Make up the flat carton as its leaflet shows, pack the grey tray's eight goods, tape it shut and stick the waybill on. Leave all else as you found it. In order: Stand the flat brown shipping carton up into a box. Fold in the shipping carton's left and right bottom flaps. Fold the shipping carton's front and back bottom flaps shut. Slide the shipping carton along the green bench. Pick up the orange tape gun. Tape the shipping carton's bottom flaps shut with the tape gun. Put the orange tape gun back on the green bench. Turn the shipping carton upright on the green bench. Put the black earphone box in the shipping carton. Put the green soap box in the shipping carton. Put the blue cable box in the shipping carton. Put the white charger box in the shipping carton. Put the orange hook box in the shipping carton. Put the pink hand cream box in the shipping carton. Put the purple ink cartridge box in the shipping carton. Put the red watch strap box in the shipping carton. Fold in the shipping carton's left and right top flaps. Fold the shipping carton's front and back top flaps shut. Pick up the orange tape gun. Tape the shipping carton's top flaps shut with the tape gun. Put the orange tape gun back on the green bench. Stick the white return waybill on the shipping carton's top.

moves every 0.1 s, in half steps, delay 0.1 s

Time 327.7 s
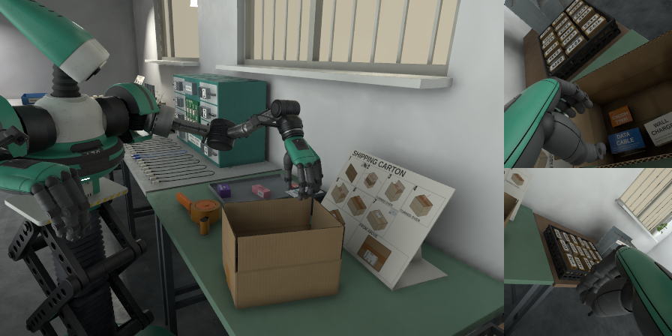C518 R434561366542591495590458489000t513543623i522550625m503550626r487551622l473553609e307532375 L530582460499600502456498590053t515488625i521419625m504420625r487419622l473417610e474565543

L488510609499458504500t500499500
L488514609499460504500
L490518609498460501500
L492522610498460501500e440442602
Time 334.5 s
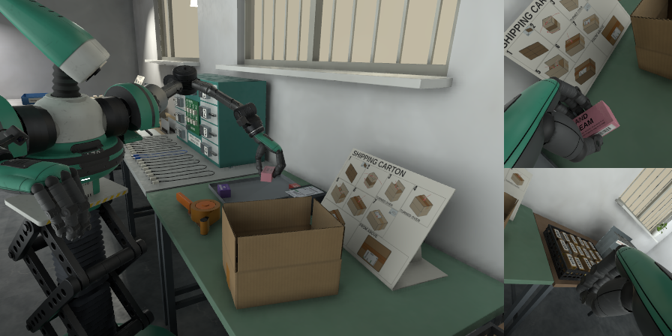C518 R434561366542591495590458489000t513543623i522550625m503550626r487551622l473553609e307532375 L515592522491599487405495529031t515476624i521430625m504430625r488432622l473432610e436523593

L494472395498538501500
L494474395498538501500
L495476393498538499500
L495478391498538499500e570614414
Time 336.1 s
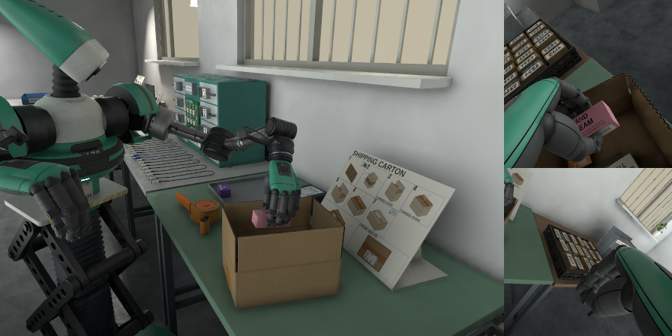C518 R434561366542591495590458489000t513543623i522550625m503550626r487551622l473553609e307532375 L511594436479598499477496597031t515476624i521430625m504430625r488432622l473432610e473570526

L499608496e484536506
L499606498e484532504
L500598500
L500588500
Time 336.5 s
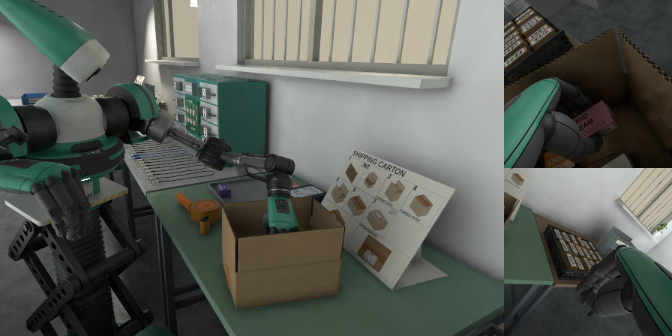C518 R434561366542591495590458489000t513543623i522550625m503550626r487551622l473553609e307532375 L511617435479598499477496597031t515476624i521430625m504430625r488432622l473432610e469578527

L500572500
L500552500
L500530500
L498512499
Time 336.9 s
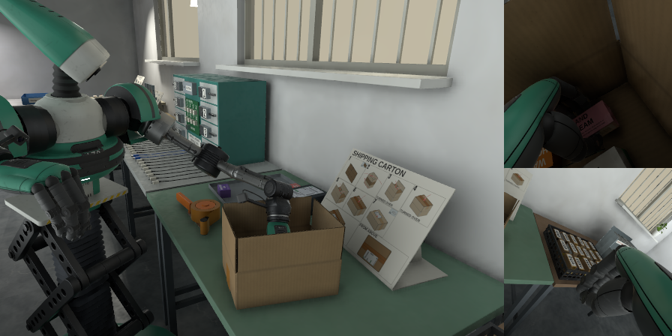C518 R434561366542591495590458489000t513543623i522550625m503550626r487551622l473553609e307532375 L511633435479598499477496597031t515476624i521430625m504430625r488432622l473432610e466583525

hold
L500500500
hold
Lt499492498i500504499m500502499r500502499
Lt499500500i500501500m499500500r500500501
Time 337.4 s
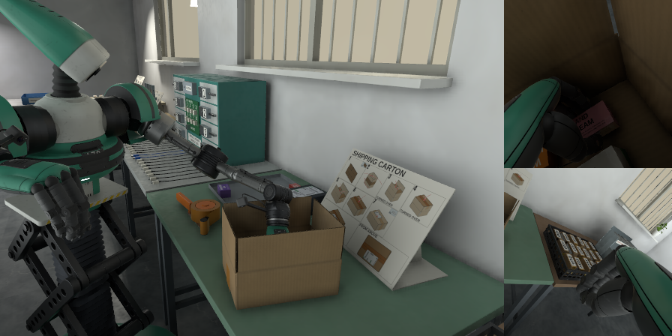C518 R434561366542591495590458489000t513543623i522550625m503550626r487551622l473553609e307532375 L511635435479598499477496597031t515476624i521430625m504430625r488432622l473432610e466584525

Lt500501500i500499500m500499500r500499500l500499500
Lt500501500i500498500m500498500r500498500l500498500
Lt500501500i500497500m500497500r500497499l500497500
Lt500502500i500497500m500496500r500497500l500497500
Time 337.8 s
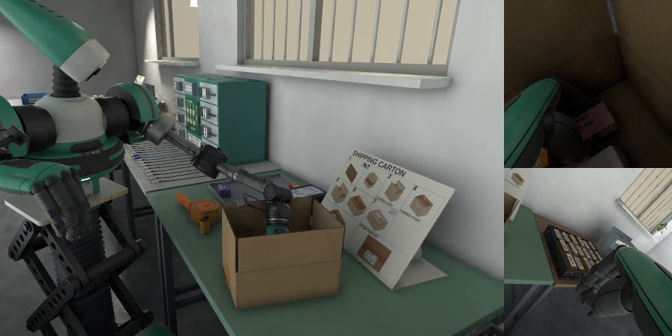C518 R434561366542591495590458489000t513543623i522550625m503550626r487551622l473553609e307532375 L511635435479598499477496597035t515479624i521428625m504430625r488430622l473431610e466584525

hold
Lm500496500
Lm500496500l500499500
hold
L501474498m501496500
L501432498
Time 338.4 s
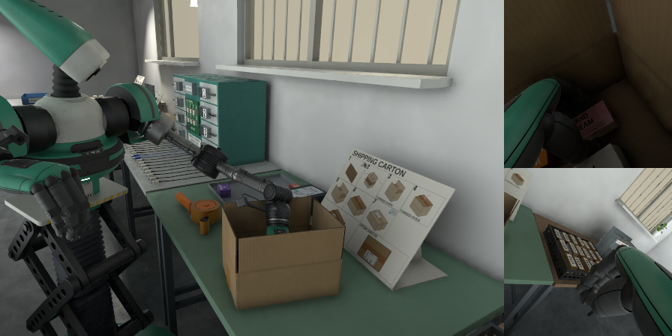C518 R434561366542591495590458489000t513543623i522550625m503550626r487551622l473553609e307532375 L511635435479598499476496597039t515481624i521426625m504427624r488428622l473428610e466584525

L500400500
L500390500
L499392502m500499501
L500392506m499501501r500497500l500495500e522458504
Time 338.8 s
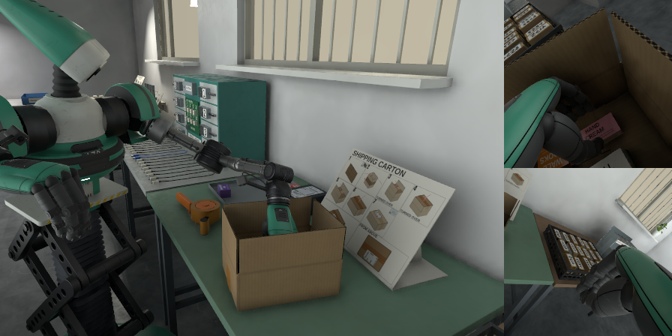C518 R434561366542591495590458489000t513543623i522550625m503550626r487551622l473553609e307532375 L511617435479598498476497597041t515481624i521426625m505424624r488428622l473428610e469579527

L504394509
L504394509
L501398519499498498500
L498406537494492492500
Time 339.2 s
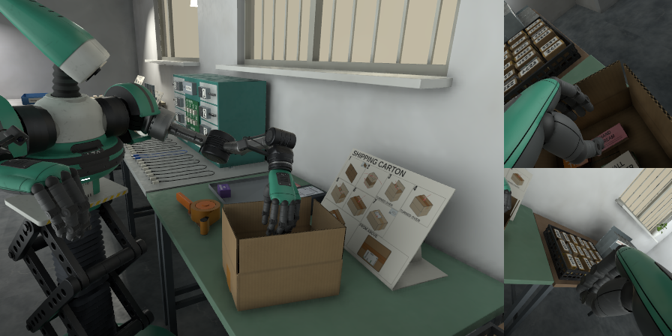C518 R434561366542591495590458489000t513543623i522550625m503550626r487551622l473553609e307532375 L511594436479598498476497597041t515481624i521426625m504425625r488425622l473423610e473570527

L493422560487486486500
L486442579482480483500
L480456594480478482500
L476466599479478480500e456494641
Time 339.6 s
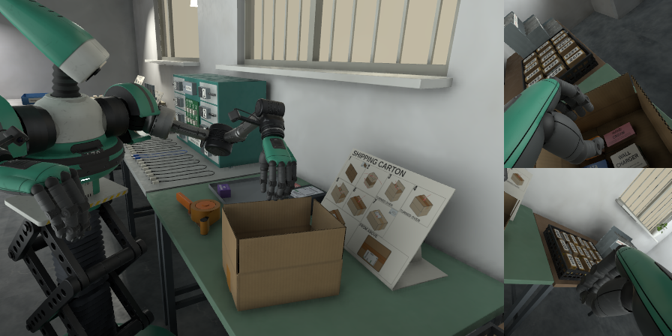C518 R434561366542591495590458489000t513543623i522550625m503550626r487551622l473553609e307532375 L510577448490599488467508594041t515481624i521426625m504425625r488425622l473423610e473569542

L476474599481480480500
L477476597481480480500
L483478584484482483500
L489478561489486489500
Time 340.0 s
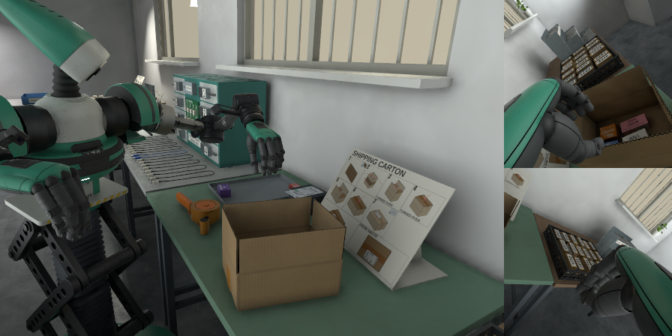C518 R434561366542591495590458489000t513543623i522550625m503550626r487551622l473553609e307532375 L506570468509596473455528585041t515481624i521426625m504425625r488425622l473423610e460564573

L495480540490492491500
L496482530492494492500e437328547
L496482530492492492500e438354522
L501484527493492494500e456422508
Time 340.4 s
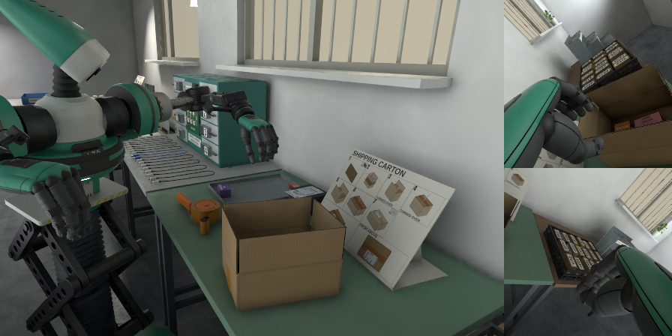C518 R434561366542591495590458489000t513543623i522550625m503550626r487551622l473553609e307532375 L505566478519592467452538579041t515481624i521426625m504425625r488425622l473423610e447534589

Le482474503
hold
hold
hold
